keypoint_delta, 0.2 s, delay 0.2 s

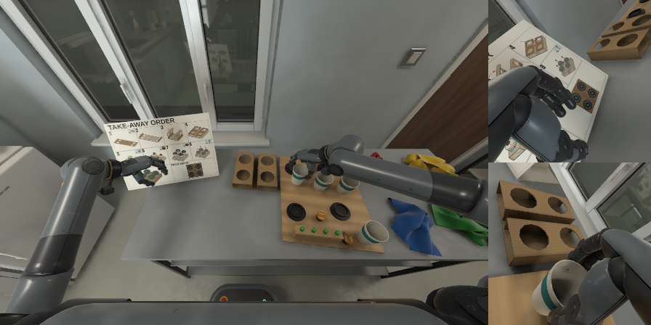R 233 533 421, 0 100 0, -64 0 77, 54, tips 17 10 124, 27 80 124, 6 80 125, -13 40 58. L -341 519 380, 21 97 13, -60 23 -77, 44, tips 17 -17 124, 26 -77 124, 6 -77 124, -15 -77 121. Base. Head 0 49. Camera 654, 0 75 66, 100 0 0

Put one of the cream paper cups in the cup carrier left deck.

R420489549500499504502500494t500500500i500500501m500500500r500501504 L499501501498500496503498503t500500500i500501500m500501500r500500500 B500500500 E500500
